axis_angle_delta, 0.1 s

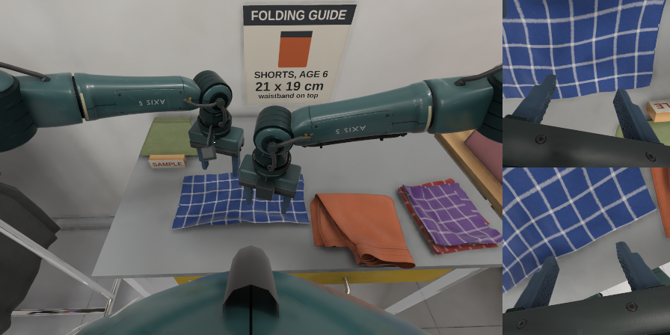R 411 -35 862, 1 1 -100, -29 -96 -1, 70. L 511 76 870, 1 2 -100, 28 96 2, 70. Base. Head 0 48. Camera 108 0 1316, 67 0 -74, 0 -100 0

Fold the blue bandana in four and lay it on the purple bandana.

right position: 0.2 2.7 -1.1; rotation: -0.06 0.00 1.00 8.7
left position: 1.4 -2.2 -1.3; rotation: -0.11 0.00 0.99 8.7
